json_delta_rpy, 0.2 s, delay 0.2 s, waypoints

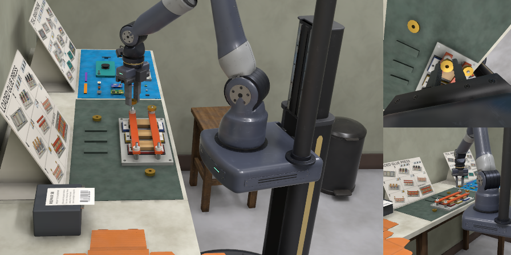R 327 -272 89, -1 0 -100, -85 -52 1, 28. Base. Camera 871 1489 900, -36 -82 -44, -93 36 7

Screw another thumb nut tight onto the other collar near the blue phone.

{"arm": {"position": {"x": -0.1, "y": -0.1, "z": -6.3}, "rotation": {"roll": 0.0, "pitch": 0.0, "yaw": -0.1}, "grip": 0.15}, "base": {"forward": 0.0, "left": 0.1, "turn_left": 0.0}}
